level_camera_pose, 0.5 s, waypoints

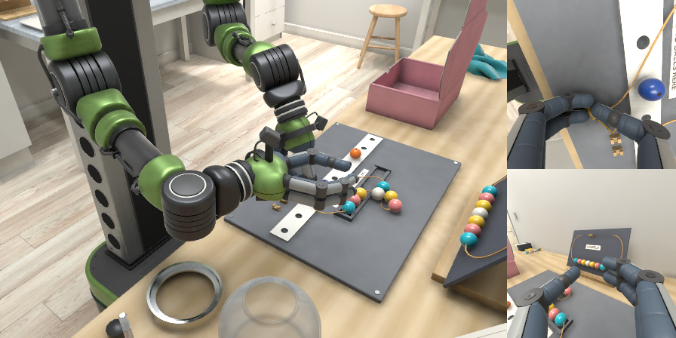R 134 374 498, 100 0 -1, -1 0 -100, 30, tips 0 -24 146, 12 23 147, -12 23 147. L 77 522 673, 0 100 0, 57 0 -82, 0, tips 0 8 128, 12 -6 130, -12 -10 131. Base. Camera 523, 0 59 81, 100 0 0
R534593375600500499499500400030t500500500i500500500m500500500 L519630418500600500557500418000t500500500i500500500m500500500 B500500500

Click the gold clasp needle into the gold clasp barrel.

L522630417500600500555500417000t500498499m500503498
